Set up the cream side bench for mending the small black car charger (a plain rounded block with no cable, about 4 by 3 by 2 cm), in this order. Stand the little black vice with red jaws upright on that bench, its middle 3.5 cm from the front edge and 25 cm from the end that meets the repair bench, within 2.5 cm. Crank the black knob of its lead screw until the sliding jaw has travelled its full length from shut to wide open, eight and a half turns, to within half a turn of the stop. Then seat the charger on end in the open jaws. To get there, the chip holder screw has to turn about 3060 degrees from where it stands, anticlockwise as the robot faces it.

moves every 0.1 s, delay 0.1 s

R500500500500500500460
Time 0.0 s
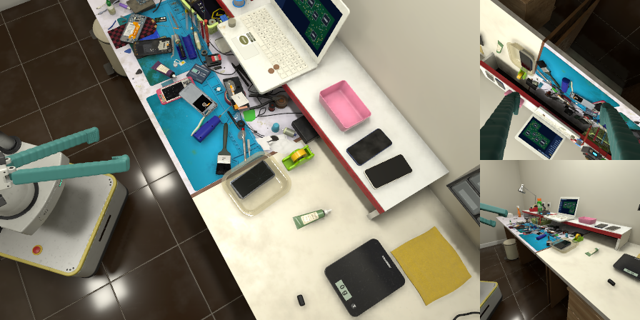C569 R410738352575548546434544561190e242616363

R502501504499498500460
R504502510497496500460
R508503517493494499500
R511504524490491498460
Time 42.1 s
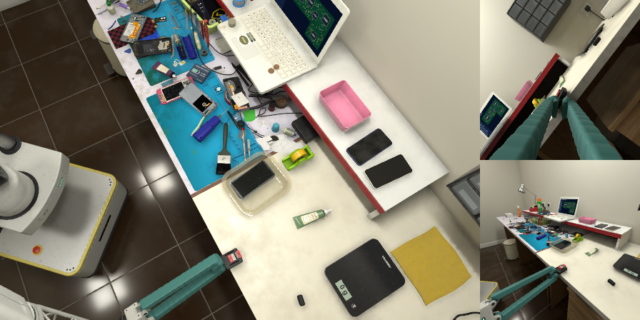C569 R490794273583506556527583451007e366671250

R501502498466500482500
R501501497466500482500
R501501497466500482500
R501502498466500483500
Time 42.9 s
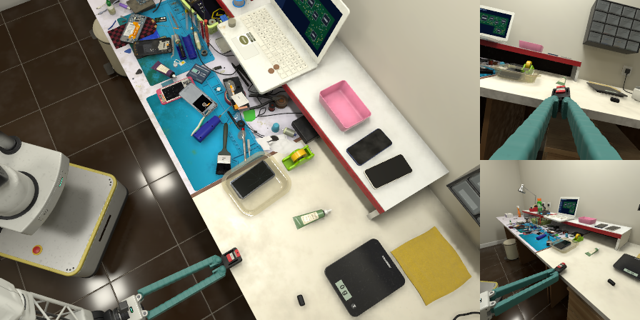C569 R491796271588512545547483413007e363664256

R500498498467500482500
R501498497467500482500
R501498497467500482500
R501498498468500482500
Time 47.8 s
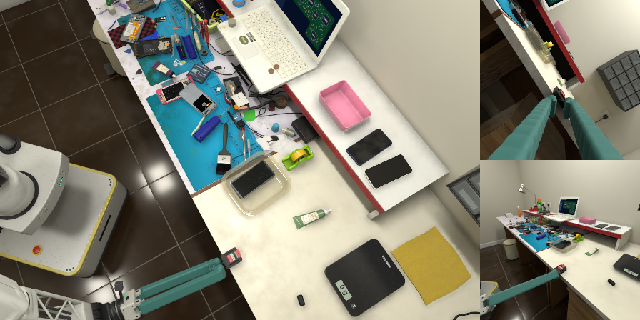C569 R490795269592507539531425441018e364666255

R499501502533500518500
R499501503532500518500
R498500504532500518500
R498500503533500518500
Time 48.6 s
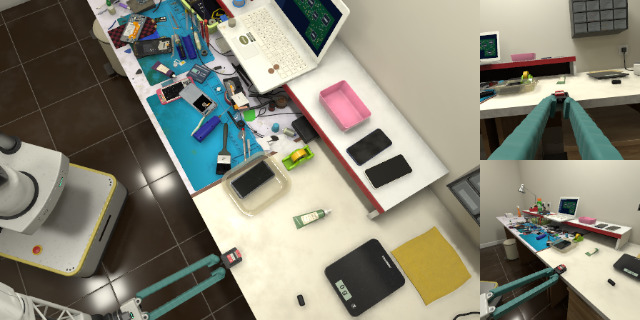C569 R489796271586512550545528415018e363665254

R499499502534500518500
R499498502535500518500
R499498502536500519500
R499497502536500519500
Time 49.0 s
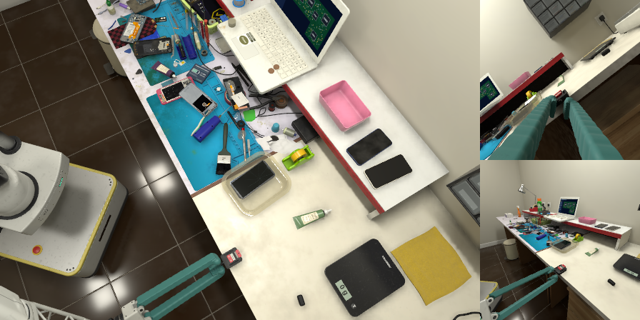C569 R489795272584508554530576443018e364669251

R499496501537500519500
R499496500538500519500
R500497500538500519500
R500496500538500520500
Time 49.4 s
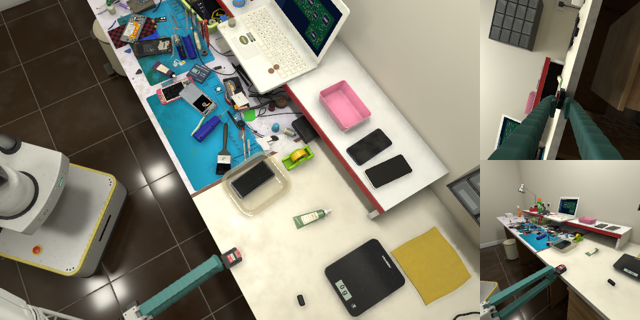C569 R488794272582502557503600493018e367673248

R501497500538500520500
R501497499536500518500
R502498499531500515500
R502498500522500511500
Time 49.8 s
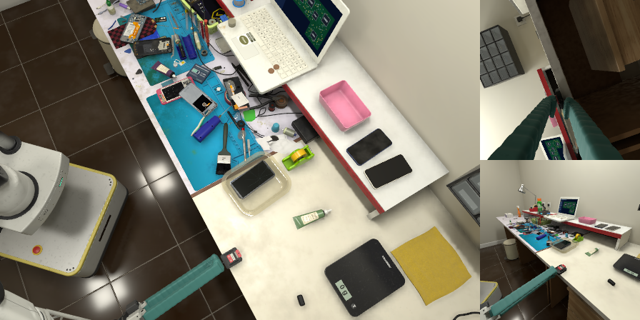C569 R489793272583495555474585547018e369677245

R503499501511500505500
R503499502
R503500502
hold
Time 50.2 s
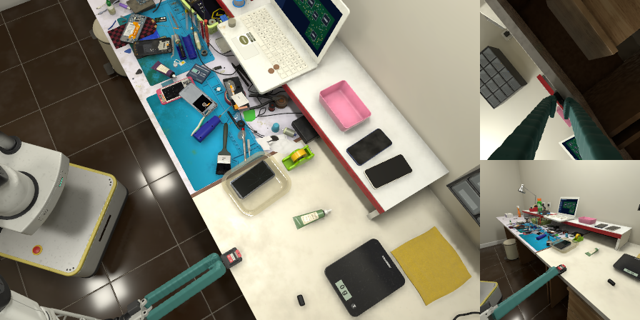C569 R490792272584492554467570563018e371679245

hold
hold
R500500501500500500482
hold
hold
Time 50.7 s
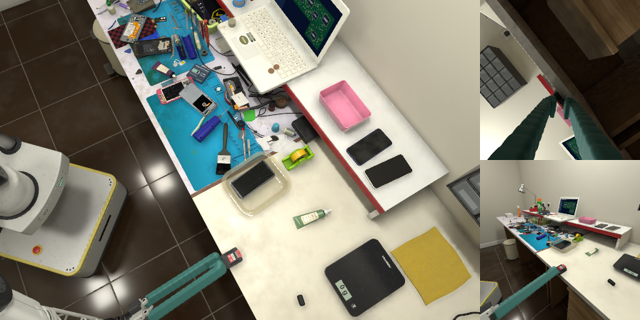C569 R490792273584492554467571563018e372679245

hold
hold
hold
hold
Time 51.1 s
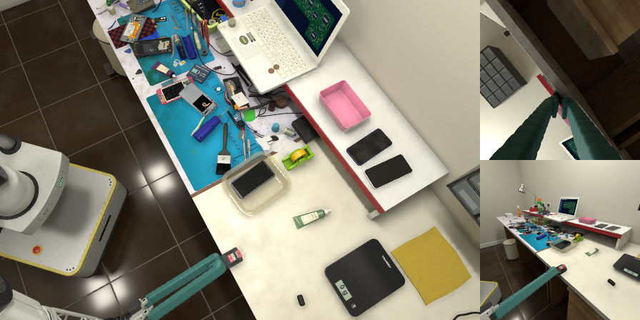C569 R490792273584492554467571563007e372679245

hold
R500500500495500497500
R500499501485500492500
R500500501475500487500
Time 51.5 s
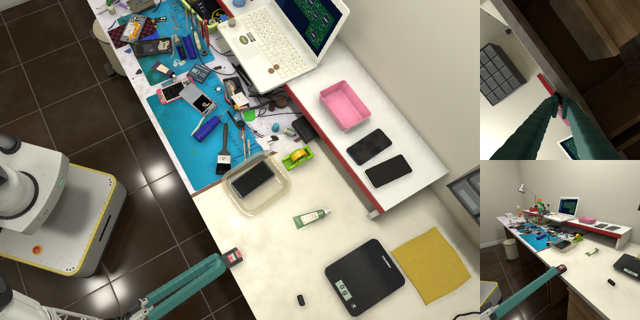C569 R490792273583492554469575558007e372679245

R499501501468500483500
R499502501464500481500
R499502501462500480500
R500502500462500480500
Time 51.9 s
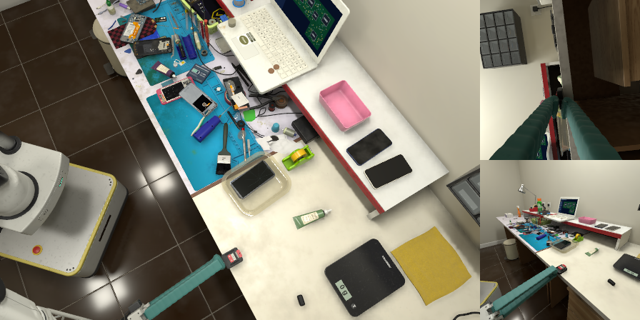C569 R490793273582498557493599514007e370677247

R500503499462500480500
R500504499462501480500
R500503499463501481500
R500502499464500482500
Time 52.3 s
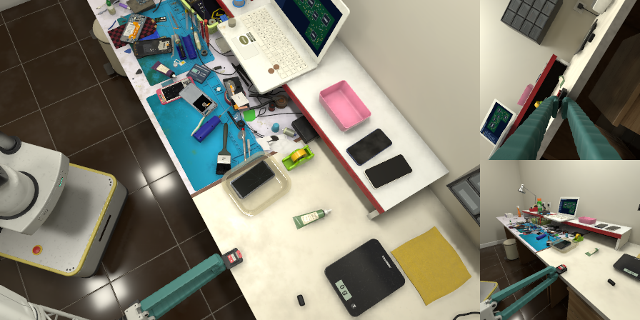C569 R490794273583505556522588459007e367672249

R501502498465500482500
R501501498466500482500
R501501498466500482500
R501501498466500482500
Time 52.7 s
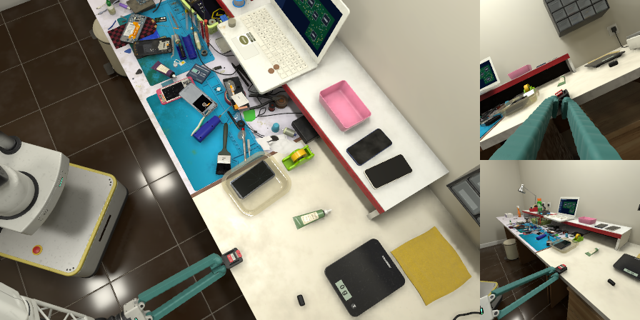C569 R490795272585510552542547422007e364667253

R501501497467500483500
R502502497467500483500
R502500498467500482500
R501499498467500482500
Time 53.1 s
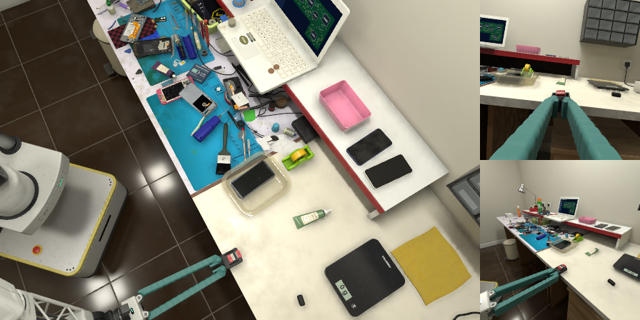C569 R491796271588512546547493412007e363664256

R501498497467501482500
R501498497467500482500
R501498498467500482500
R501498498468500482500
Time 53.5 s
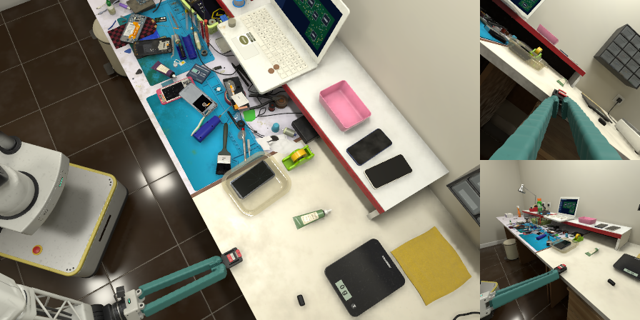C569 R491795270591510540538440429007e363664257

R500498498468500482500
R500497498467500482500
R501496499467500482500
R501497500467500482500
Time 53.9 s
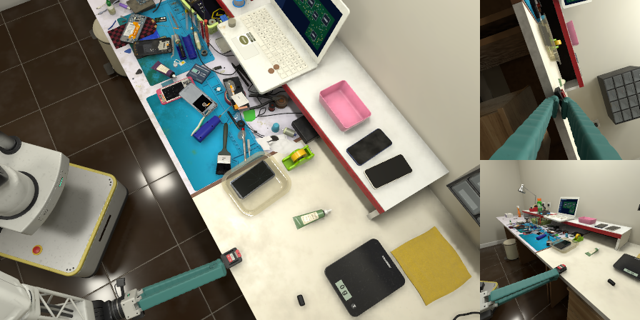C569 R492794269593505537517407469007e365666256

R500497500467500481500
R499497500466500481500
R499497501466499481500
R499496501466499481500
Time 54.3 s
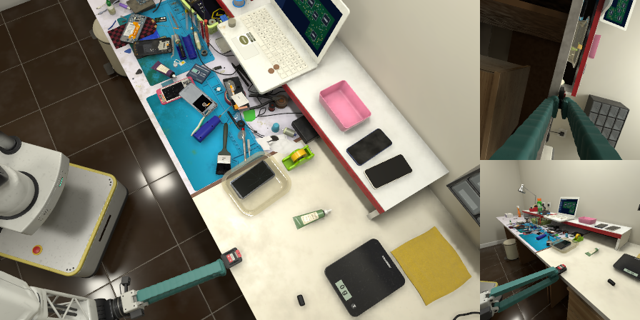C569 R492792269593498536490402519007e369670254

R499497501466500481500
R499497501465500481500
R499497502465500481500
R499498502465499480500
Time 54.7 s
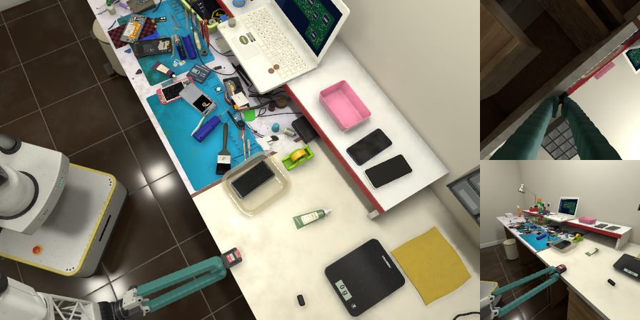C569 R491791269592492539467431564007e371675250

R499498502464500480500
R498499502466500481500
R498500503470500484500
R499501502478500488500
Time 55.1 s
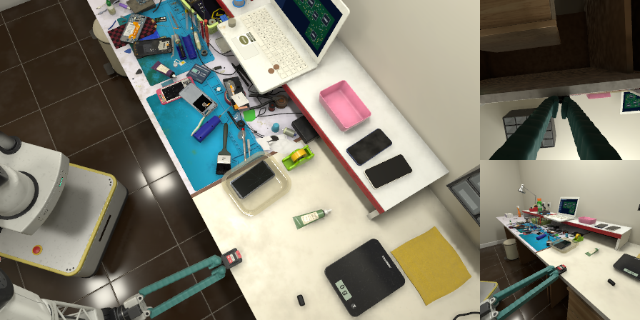C569 R491791270589489545454483587007e372679247

R500501501489500493500
hold
hold
R500500501500500501511
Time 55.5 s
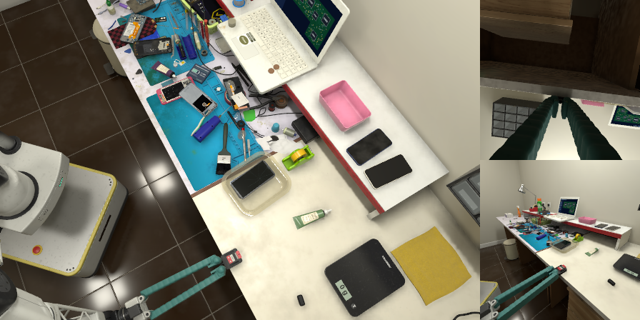C569 R490791271588487547453500588007e373681246

hold
hold
hold
hold
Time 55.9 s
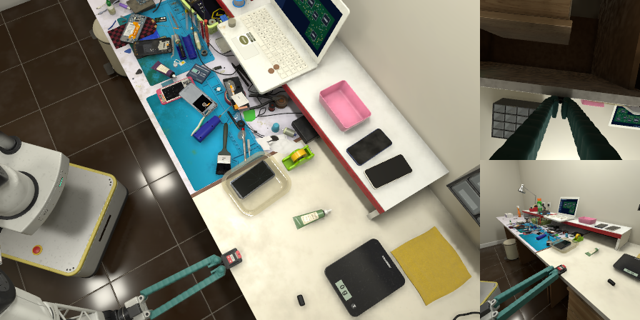C569 R490791271588488547453500588009e373680246

R500500500
hold
R499500499508500504500
R498500497518500510500
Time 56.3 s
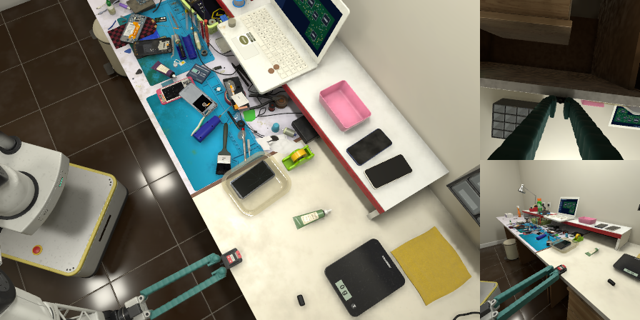C569 R490791271588488547453498588018e373680246

R499500496527500515500
R500501497534500518500
R501502498536500519500
R501501497536500519500
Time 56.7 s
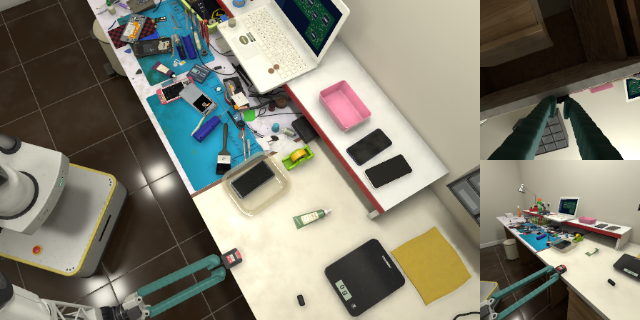C569 R490792269590489542459451577018e372679247

R501501498535500519500
R501503498535500519500
R501503499534500519500
R500503499534500519500
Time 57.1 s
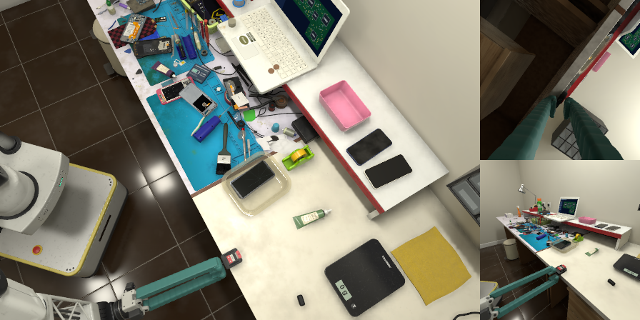C569 R491793268592494538478410538018e371675250

R500502499534500519500
R500503499533500519500
R500503500533500519500
R499503501533500519500
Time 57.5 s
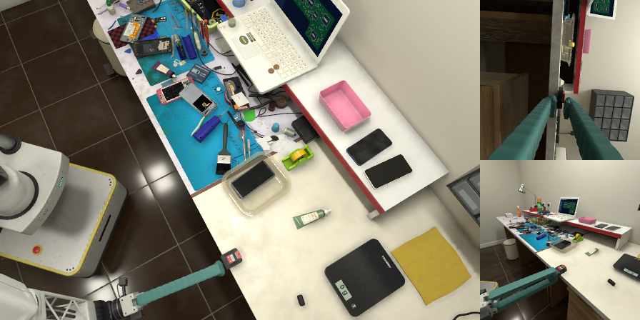C569 R491794268593501537505401488018e368670253

R499502501533500519500
R499502502533500519500
R499503502532500518500
R499502502532500518500
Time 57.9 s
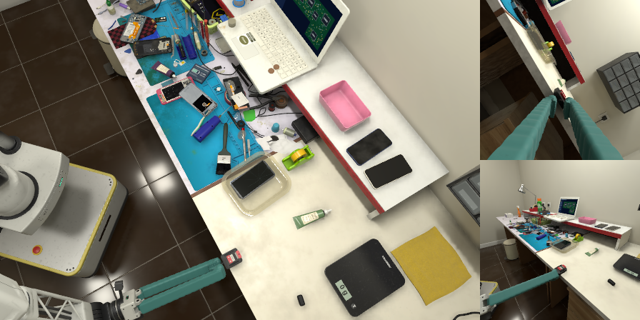C569 R490795269592507539530424443018e365666255

R499501502533500518500
R499501503533500518500
R499501502532500518500
R499500503532499518500
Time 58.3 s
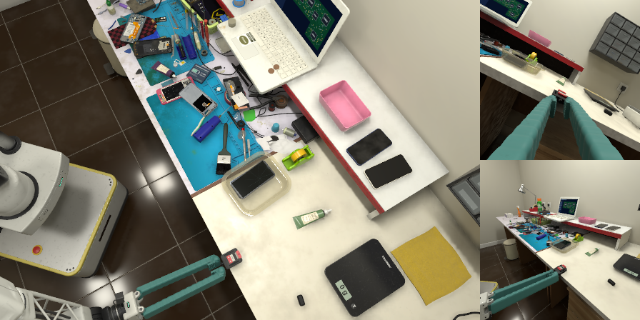C569 R490796270590511543544470416018e363664256

R499500503533500518500
R498500503533500518500
R498498503533500517500
R499499502533500518500
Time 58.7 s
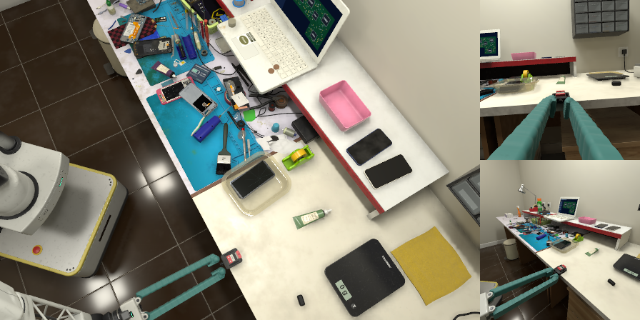C569 R489796271586512549545525414018e362665254

R499499503534500518500
R499498502534500518500
R499498502535500518500
R498497502536500518500
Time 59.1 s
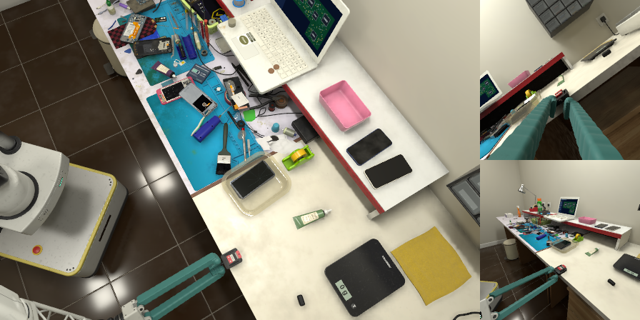C569 R489795272584509554531574440018e364668252

R499497501537499519500
R500496500537499519500
R500497500538500519500
R500496501538500520500
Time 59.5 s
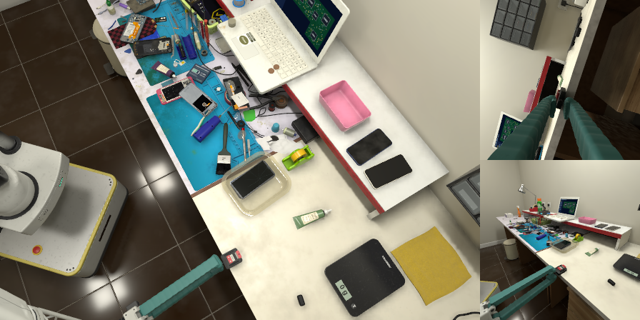C569 R488794272582502557505599490018e366673248

R500496500538500520500
R500496500538500520500
R501498499534500517500
R502498499529500514500
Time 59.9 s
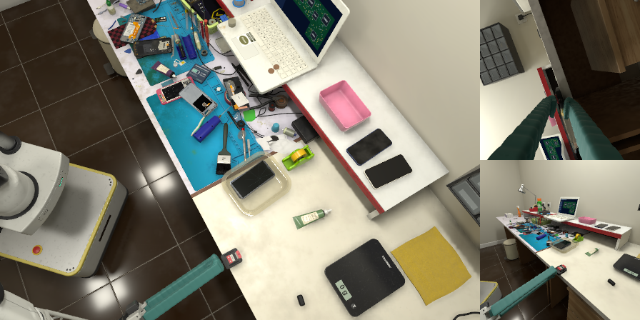C569 R488792272583495556475586544018e369677246

R503499500519500509500
R503499502
R503500502
R503500501
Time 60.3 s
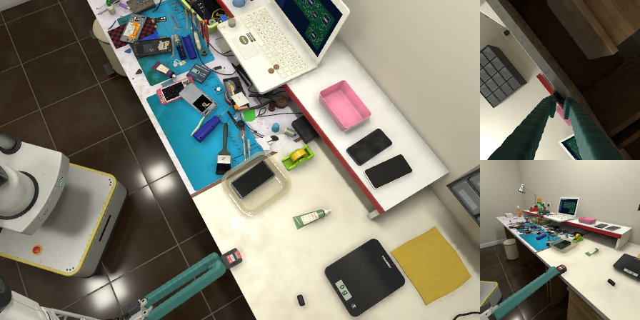C569 R490792273583492554467571562018e371679245

hold
hold
R500500501500500500482
hold
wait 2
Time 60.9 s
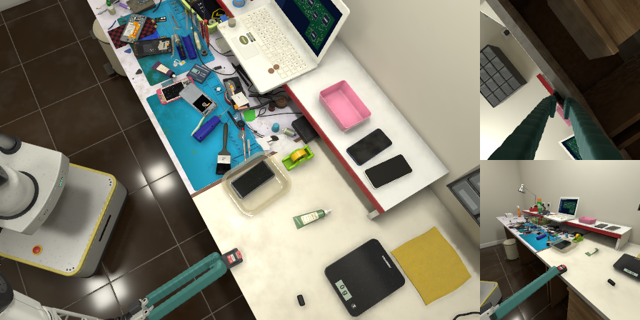C569 R490792273583491554467571562018e372680245

hold
hold
R500500500
hold
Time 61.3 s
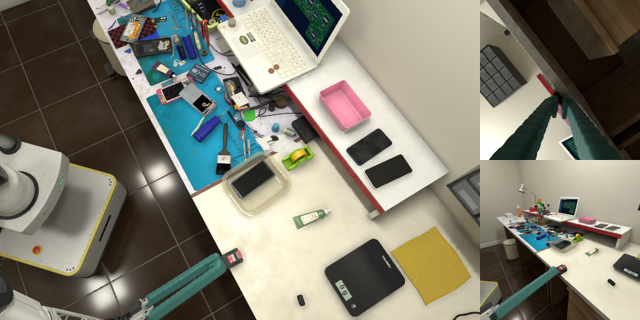C569 R490792273583491554467571562007e372680245

hold
R500500500493500497500
R499500501482500491500
R499500501473500485500
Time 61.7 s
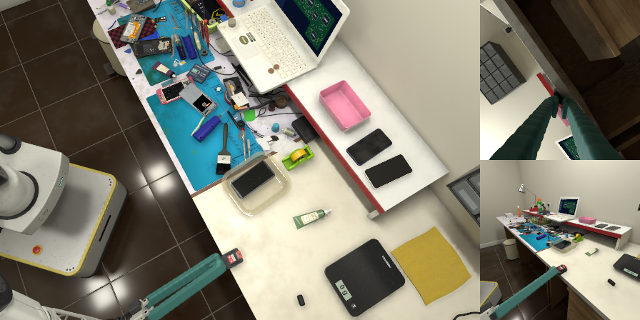C569 R490792273583493555470577556007e372679245

R499501501466501482500
R499502501463501480500
R499502501462500480500
R500503500462500480500
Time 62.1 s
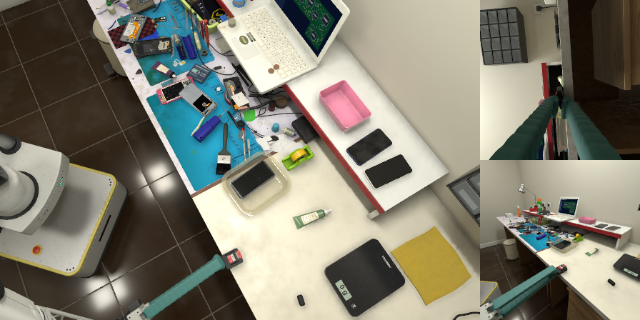C569 R490793273582498557495599510007e369676247

R500503500462500480500
R500503499463500481500
R500502499463500481500
R501502498464501481500
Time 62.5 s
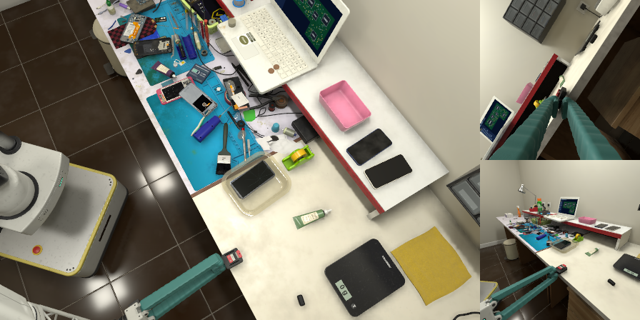C569 R490794273583506556524586456007e366671250

R501502498465501482500
R501501498466500482500
R501501498466500482500
R501502498467500483500
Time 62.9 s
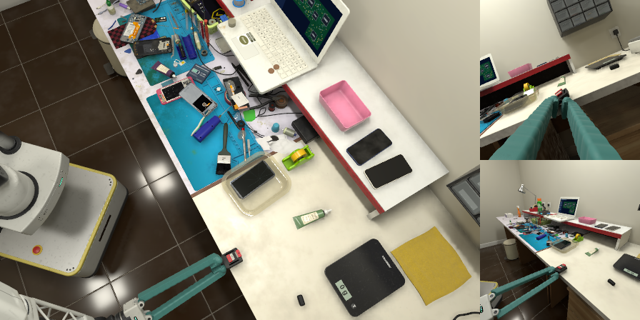C569 R490795272585510551543543421007e364666254

R502503497467500483500
R502502497466500483500
R502501498467501483500
R502499499467501482500
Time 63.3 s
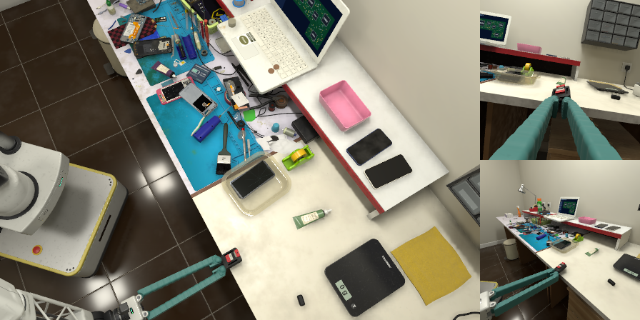C569 R491795271588512546547488412007e363664256

R501499498467500482500
R501498497467500482500
R501498497467500482500
R501498498467500482500
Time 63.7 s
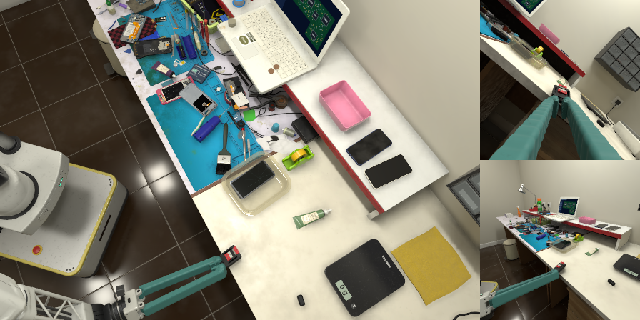C569 R491795270591509540536437432007e364664257

R501497498468500482500
R500497499468500482500
R500497499467500482500
R500497500466500481500
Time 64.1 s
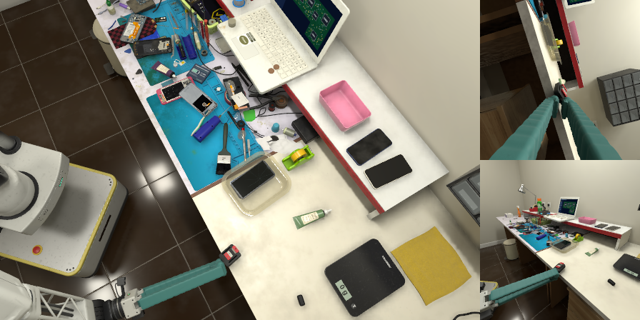C569 R492794269593504537515405472007e366666256

R500497500466500481500
R500497500467499481500
R499496501467499481500
R499497501466500481500
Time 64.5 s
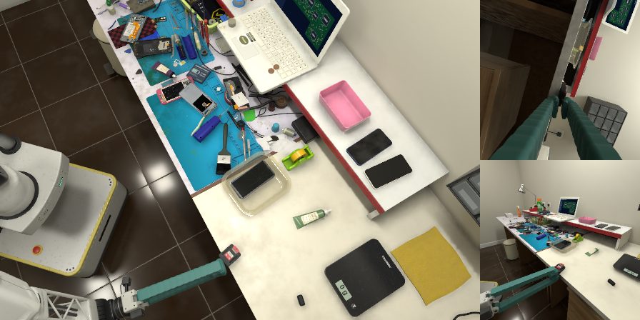C569 R492792269593497537488403522007e369670254

R499497501465500481500
R499498501465500481500
R499498501465500481500
R499499502464500480500
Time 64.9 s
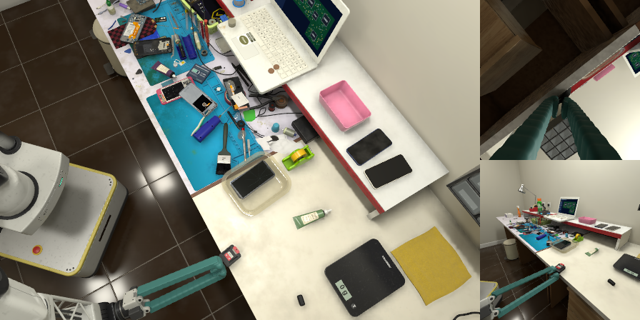C569 R491791270591491540465434566007e371675250

R498499503463500480500
R498499503466500482500
R499500502472500485500
R499501502481500490500
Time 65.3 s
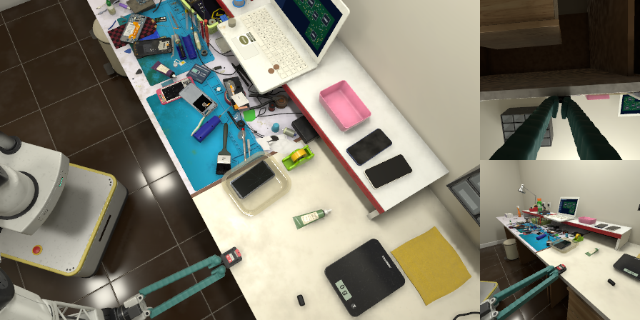C569 R490791271588488545454487588007e373679247

R500502500
hold
hold
R500501501500500500511
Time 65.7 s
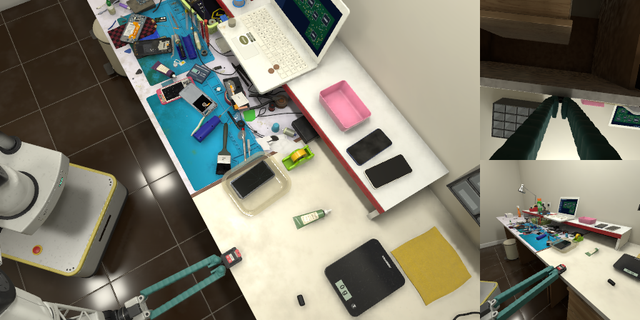C569 R490791271588488547453500588005e373680246

hold
hold
R500500500
hold
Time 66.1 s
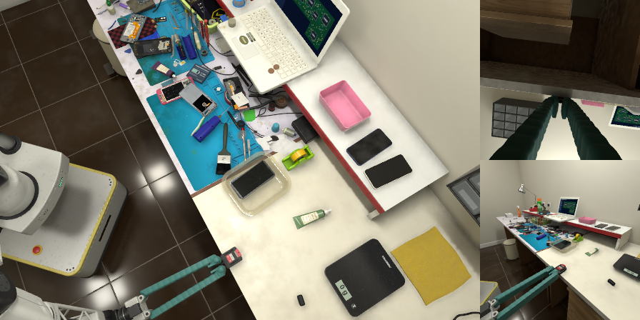C569 R490791271588488547453500588010e373680246

hold
hold
R499500499506500504500
R498500498516500509500
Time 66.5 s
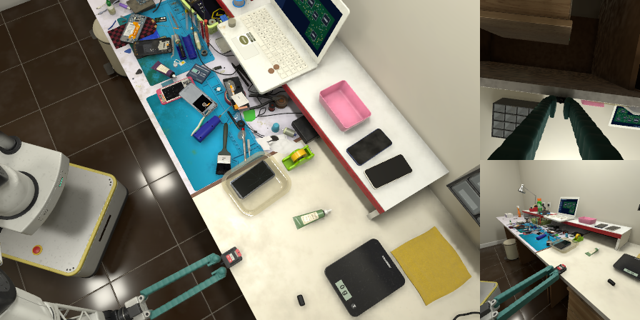C569 R490791271588488547453499588018e373680246

R499500497526500514500
R500501497533500518500
R501501497536500519500
R501501497536500519500
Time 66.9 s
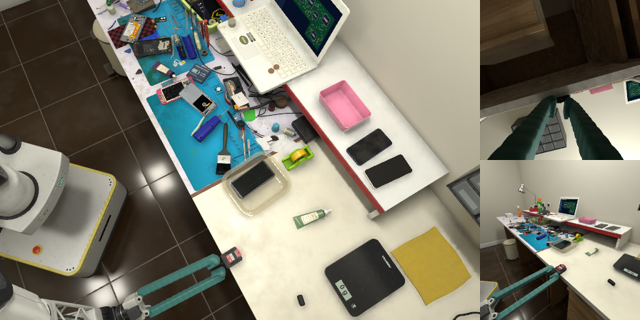C569 R490792270590489542458453578018e372678247

R501502498535500519500
R501502498534500519500
R501503499534500519500
R500503499534500519500
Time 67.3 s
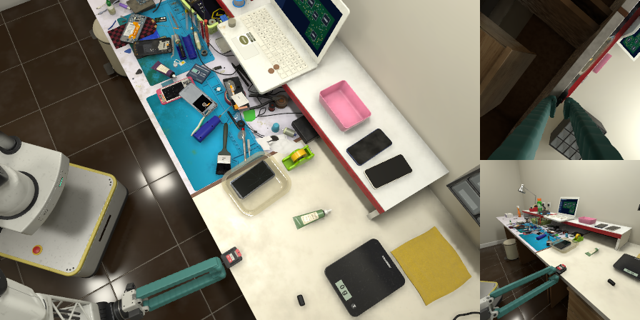C569 R491792269592494538477412541018e371675250

R500503499534500519500
R500503500534500519500
R500503500533500519500
R500503500533500519500
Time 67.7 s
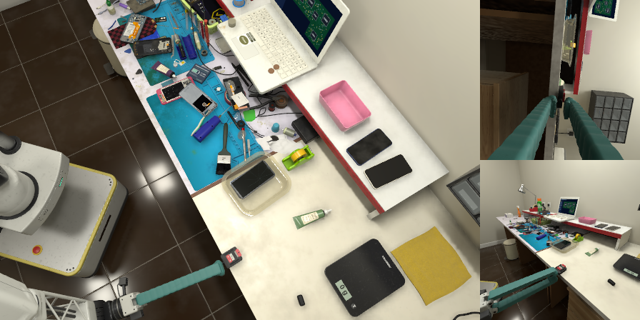C569 R491794268593500537504401491018e368670253

R499502501533500519500
R499502502533500518500
R499502502532500518500
R499503502532500518500
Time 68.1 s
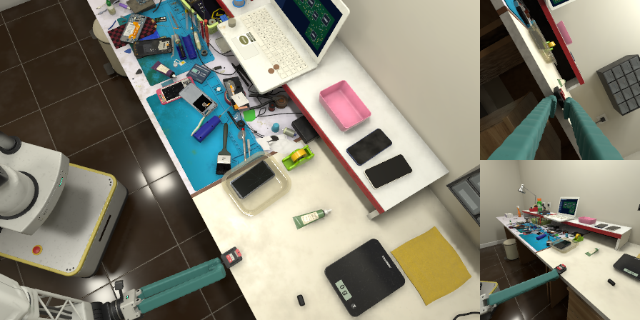C569 R490795269592506539529422445018e365666255

R499501502532500518500
R499501502533500518500
R498501503533500519500
R499501503533500518500
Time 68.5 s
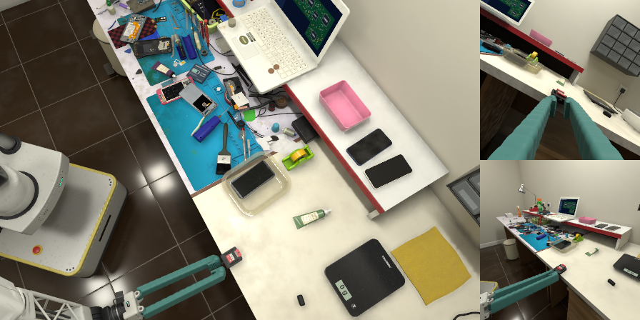C569 R490796270590511543544467416018e363664256

R499499503533500518500
R499500503533499518500
R498499503532499517500
R499499502533500517500
